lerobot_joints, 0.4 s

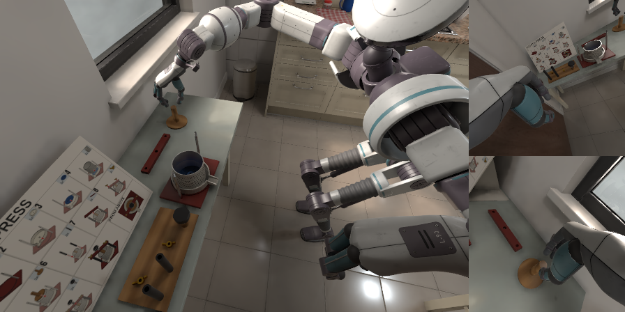R joints 133 45 -98 98 69 -58 45, 862 -149 126, 0 0 -100, 96 26 0, 34, tips 22 31 153, 30 85 154, 6 85 154. L joints -19 67 102 131 97 -97 18, 385 543 331, 0 0 -100, -100 0 0, 28, tips 21 -34 153, 30 -82 155, 6 -82 154. Torso joints 286. Base. Camera 587 640 715, -1 -64 -77, -100 -2 2
{"right_j1.pos": 132.9, "right_j2.pos": 45.3, "right_j3.pos": -97.9, "right_j4.pos": 98.1, "right_j5.pos": 69.2, "right_j6.pos": -58.1, "right_j7.pos": 45.1, "right_grip.pos": 29, "right_thumb_x.pos": 21.5, "right_thumb_y.pos": 30.5, "right_thumb_z.pos": 152.8, "right_index_x.pos": 29.6, "right_index_y.pos": 85.0, "right_index_z.pos": 154.3, "right_middle_x.pos": 5.7, "right_middle_y.pos": 85.2, "right_middle_z.pos": 154.2, "left_j1.pos": -18.6, "left_j2.pos": 66.6, "left_j3.pos": 101.6, "left_j4.pos": 130.8, "left_j5.pos": 97.2, "left_j6.pos": -97.4, "left_j7.pos": 17.9, "left_grip.pos": 24, "left_thumb_x.pos": 21.5, "left_thumb_y.pos": -33.5, "left_thumb_z.pos": 152.9, "left_index_x.pos": 29.7, "left_index_y.pos": -81.9, "left_index_z.pos": 154.6, "left_middle_x.pos": 5.8, "left_middle_y.pos": -82.4, "left_middle_z.pos": 154.3, "t1.pos": 286.5, "forward.pos": 0.0, "left.pos": 0.0, "turn_left.pos": 0.0}

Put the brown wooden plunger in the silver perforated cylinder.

{"right_j1.pos": 131.1, "right_j2.pos": 45.2, "right_j3.pos": -98.0, "right_j4.pos": 97.9, "right_j5.pos": 67.4, "right_j6.pos": -57.0, "right_j7.pos": 45.8, "right_grip.pos": 29, "right_thumb_x.pos": 21.7, "right_thumb_y.pos": 30.2, "right_thumb_z.pos": 152.8, "right_index_x.pos": 29.5, "right_index_y.pos": 85.2, "right_index_z.pos": 154.3, "right_middle_x.pos": 5.7, "right_middle_y.pos": 85.6, "right_middle_z.pos": 154.3, "left_j1.pos": -18.6, "left_j2.pos": 66.7, "left_j3.pos": 101.5, "left_j4.pos": 130.7, "left_j5.pos": 97.1, "left_j6.pos": -97.4, "left_j7.pos": 17.9, "left_grip.pos": 24, "left_thumb_x.pos": 21.7, "left_thumb_y.pos": -34.2, "left_thumb_z.pos": 153.1, "left_index_x.pos": 29.6, "left_index_y.pos": -82.1, "left_index_z.pos": 154.6, "left_middle_x.pos": 6.0, "left_middle_y.pos": -81.9, "left_middle_z.pos": 154.1, "t1.pos": 286.5, "forward.pos": 0.1, "left.pos": -0.1, "turn_left.pos": 0.0}
